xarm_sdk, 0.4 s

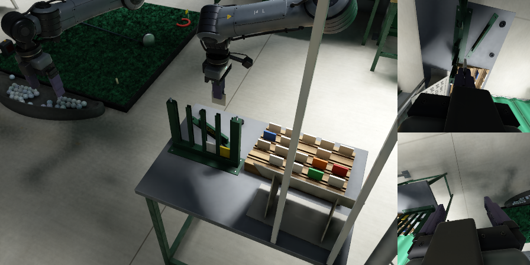R 501 -405 357, 0 0 -100, 0 -100 0, 94. L 266 76 300, 0 0 -100, -100 1 0, 5. Base. Camera 1054 428 1022, -61 -34 -72, -43 90 -6
right.set_servo_cartesian([501.3, -404.7, 357.2, 180.0, 0.0, 0.0])
right.set_gripper_position(850)
left.set_servo_cartesian([265.8, 76.0, 299.7, 179.8, -0.1, -90.5])
left.set_gripper_position(44)
base.move(0.0, 0.0, 0.0)

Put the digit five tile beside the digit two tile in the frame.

right.set_servo_cartesian([501.3, -404.8, 357.2, 180.0, 0.0, 0.0])
left.set_servo_cartesian([292.5, 6.8, 291.3, 179.8, -0.1, -90.0])
left.set_gripper_position(0)
base.move(-0.2, 0.0, 0.0)
